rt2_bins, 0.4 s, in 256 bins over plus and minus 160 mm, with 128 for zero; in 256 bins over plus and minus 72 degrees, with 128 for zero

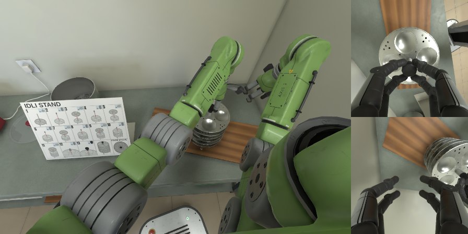R 432 -484 289, 30 -1 -95, 2 100 0, 44, tips 18 -30 147, 18 30 146, -18 30 146, -18 -30 146. L 459 -307 249, 0 0 -100, -79 61 0, 9, tips 19 12 146, 18 -13 146, -18 -11 145, -18 10 145. Base. Camera 102 -27 792, 54 -18 -82, -32 -95 0

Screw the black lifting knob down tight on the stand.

0 128 128 128 128 128 128 167 128 128 128 128 128 128 128 128 128 128 128 128 128 128 125 128 128 66 255 128 127 127 128 130 127 128 130 127 128 127 127 128 128 128
